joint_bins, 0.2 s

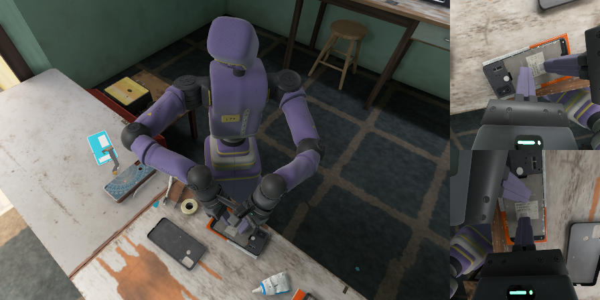R joints 106 43 -95 100 90 -60 4, 464 -70 38, 28 37 -88, 80 -60 0, 0. L joints 84 14 -58 76 69 -83 -9, 493 -32 39, 22 -42 -88, -89 -46 0, 0. Torso joints 174. Camera 772 -109 759, -62 6 -79, 9 100 0

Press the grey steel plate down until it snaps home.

128 128 128 128 128 128 128 0 128 128 128 128 128 128 128 4 128
